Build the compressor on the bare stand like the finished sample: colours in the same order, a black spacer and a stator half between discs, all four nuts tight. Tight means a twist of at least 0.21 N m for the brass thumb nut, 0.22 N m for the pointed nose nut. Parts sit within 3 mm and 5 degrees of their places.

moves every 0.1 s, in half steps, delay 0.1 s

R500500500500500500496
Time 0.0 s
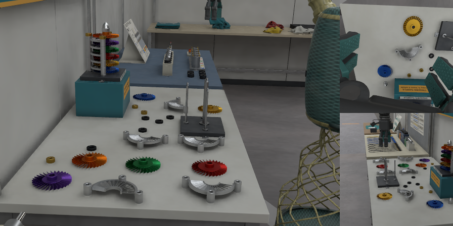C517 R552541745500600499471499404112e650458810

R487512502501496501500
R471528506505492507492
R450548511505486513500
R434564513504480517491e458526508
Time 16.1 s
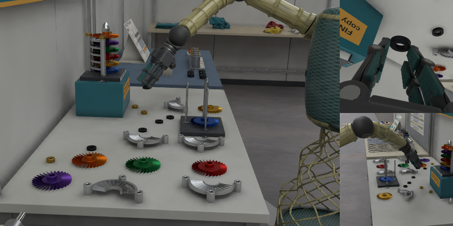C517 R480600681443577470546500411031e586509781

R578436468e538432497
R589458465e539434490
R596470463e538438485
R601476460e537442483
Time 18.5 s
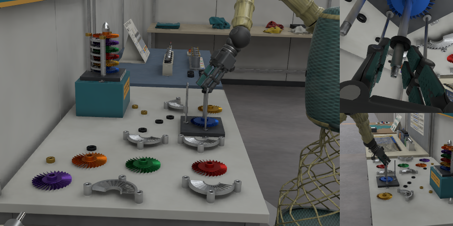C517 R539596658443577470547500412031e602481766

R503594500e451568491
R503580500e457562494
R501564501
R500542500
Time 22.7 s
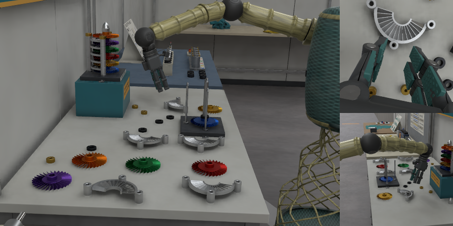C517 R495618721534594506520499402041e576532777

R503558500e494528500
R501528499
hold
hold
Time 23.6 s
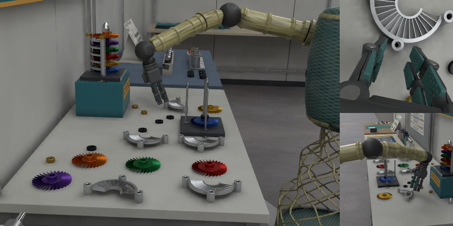C517 R495631722533594507520500402041e575540776

R499528501500502500500
R500516500
hold
hold
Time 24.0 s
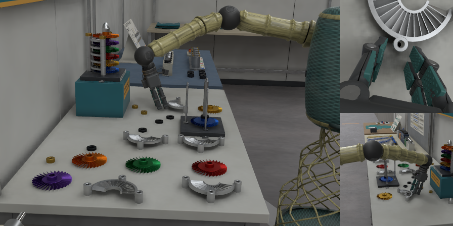C517 R495635722534594506519500402041e574543776

R501500501500500500460
hold
hold
hold
hold
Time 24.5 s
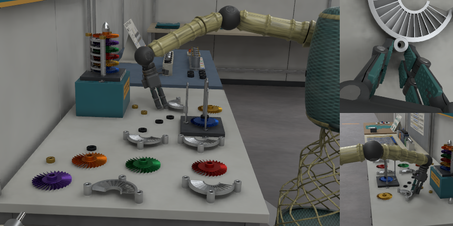C517 R495636722534594506519500402022e574543776

hold
R507476498
R521454498e509464519
R551444495e519444539
R580452492e525436553
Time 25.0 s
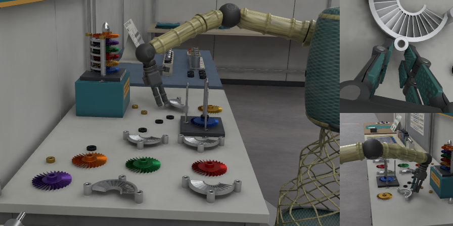C517 R497631722533594506519500402022e575539778

R593456490e531434555
R597460491e531440549
R599462490e532444545
R599460490e532444540
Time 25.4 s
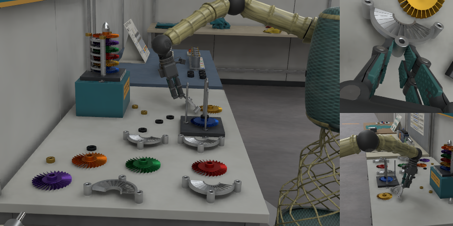C517 R516622720532594506519500402022e582525789

R599460490e532448537
R600460488e533452535
R599462490e534454531
R597462488e534456525
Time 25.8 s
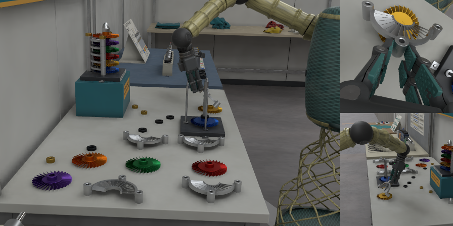C517 R537613717532594506519500402022e589512798

R597460488e534456525
R591464488e532460521
R572472492e525470514
R551480495e516482509
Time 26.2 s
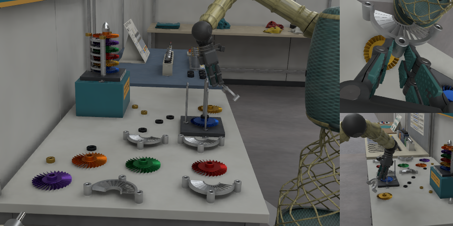C517 R558605715532594506519500402022e597502804

R525488496e507492504
hold
hold
R500500500501500499500
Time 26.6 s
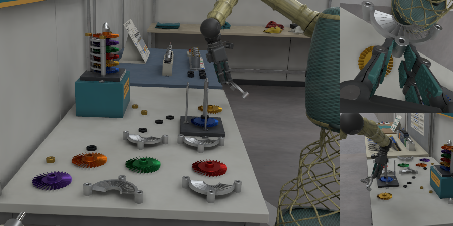C517 R565603714533594506519500402022e600499805

hold
B500500496
B500500490
B500500482
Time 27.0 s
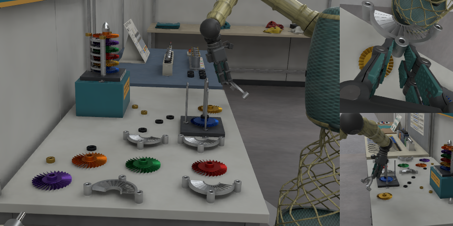C517 R565603714534594507519500402022e600499805

B500500474
B500500467
B500500461
R501498501 B500500454
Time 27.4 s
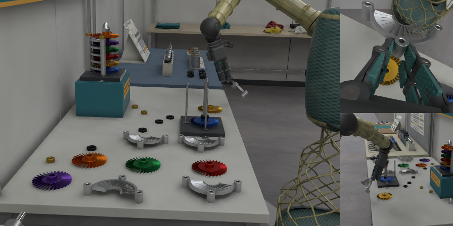C517 R566603725534594504512500401022e608499812

R500498503500502500500 B500500448
B500500442
B500500437
B500500432
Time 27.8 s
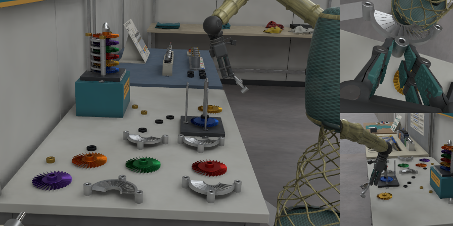C517 R572603746534594498495500400022e628499826

B500500428
B500500424
B500500422
B500500419
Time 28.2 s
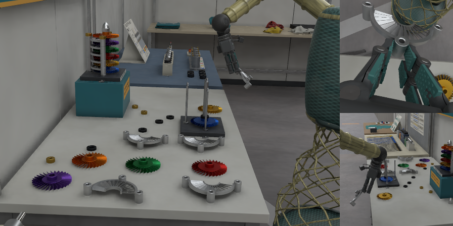C517 R586603772533594491474500403022e657499839

R501500499 B500500417
B500500416
B500500415
R500498500 B500500416
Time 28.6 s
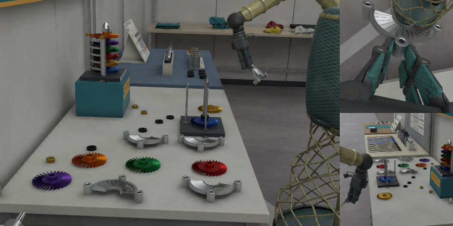C517 R608603799530594483451500413022e693499845

B500500417
B500500419
B500500422
B500500425
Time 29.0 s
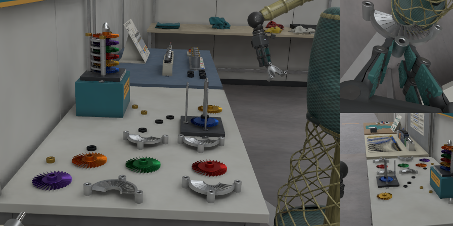C517 R636603819525594476431500428022e731499843

B500500428
B500500433
B500500438
B500500443
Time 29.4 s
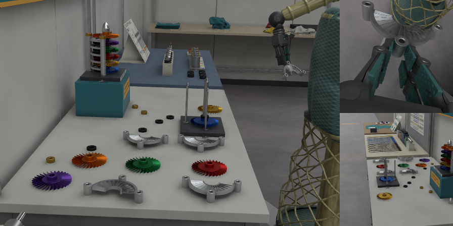C517 R664603830519594472417500445022e761499833

B500500449
R499498499 B500500455
B500500461
R497500500 B500500469
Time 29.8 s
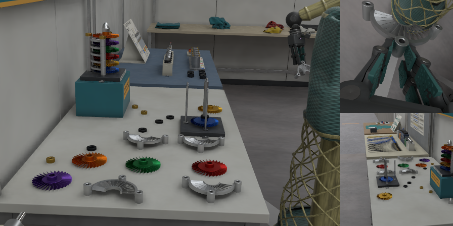C517 R685603834514594469409500459022e782499822

R497500500 B500500476
B500500483
R497498500 B500500491
B499500497
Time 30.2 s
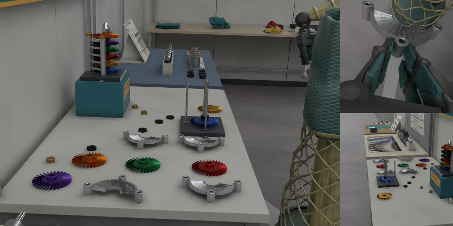C517 R696603835512594468406500466022e791499815

B493500500
B485500501
R500496494500498500500 B477500501
B469500500
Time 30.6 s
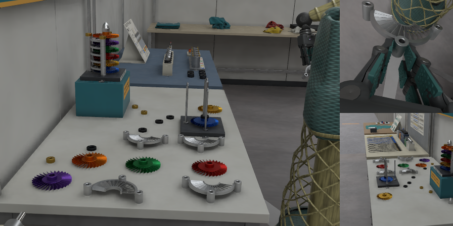C517 R696603833512594467406500466022e791499812

B462500500
B455500500
B448500500
B442500500
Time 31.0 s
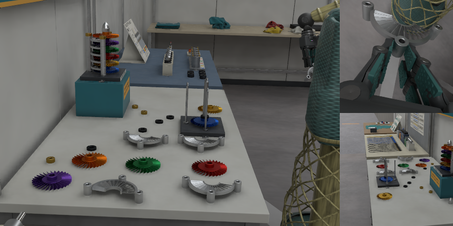C517 R694603817512594468406500466022e789499796

B438500500
B434500500
B431500500
B430500500
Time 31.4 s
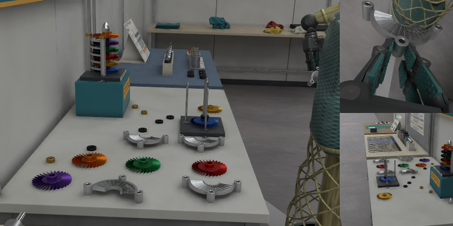C517 R690603790512594468406500466022e786499769

B429500500
B429500500
B431500500
B433500500
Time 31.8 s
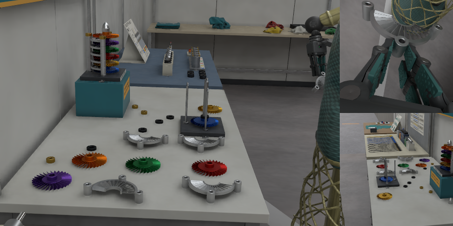C517 R686603760512594468406500466022e782499739

B437500500
B441500499
B446500499
B452500500
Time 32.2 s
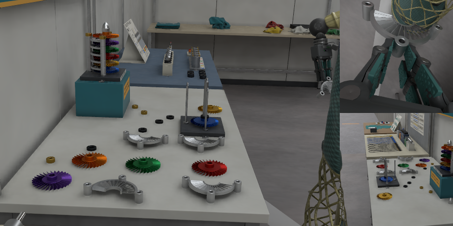C517 R683602732512594468406500466022e778499712

B460500500
B467500500
B474500500
B482500500
